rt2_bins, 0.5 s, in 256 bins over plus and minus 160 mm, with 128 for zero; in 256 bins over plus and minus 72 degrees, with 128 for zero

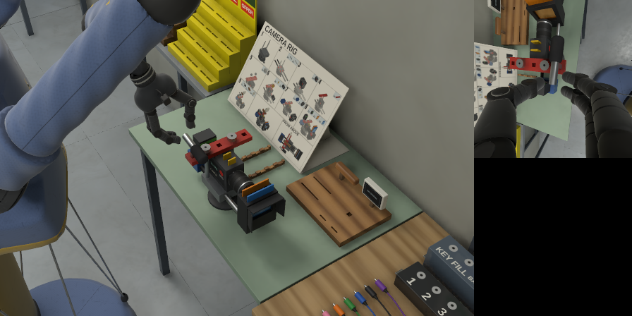R 493 19 260, 41 -10 -91, -87 -35 -35, 31, tips 0 -27 177, 15 26 178, -15 26 178. Base. Camera 407 -1204 1342, 14 70 -70, 98 -20 -1

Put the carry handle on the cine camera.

0 189 121 145 151 137 62 195 128 128 128 128 128 128 128 128 128 128 128 128
